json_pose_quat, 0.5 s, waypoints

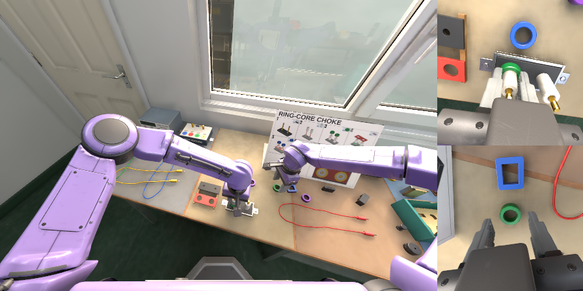R 449 -272 798, 0 0 -100, -99 -14 0, 52. L 372 -64 794, 0 0 -100, -26 -97 0, 25. Base. Head 0 47. Camera 129 0 1393, 68 0 -73, 0 -100 0
{"right": {"position": [0.449, -0.272, 0.798], "rotation": [0.000, 0.756, -0.655, 0.000], "gripper": 0.052}, "left": {"position": [0.372, -0.064, 0.794], "rotation": [0.000, 0.991, -0.132, -0.001], "gripper": 0.025}, "base": [0.000, 0.000, 0.000], "head": [0.001, 0.821]}

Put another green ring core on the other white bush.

{"right": {"position": [0.447, -0.272, 0.768]}, "left": {"position": [0.371, -0.063, 0.793]}, "head": [0.003, 0.820]}
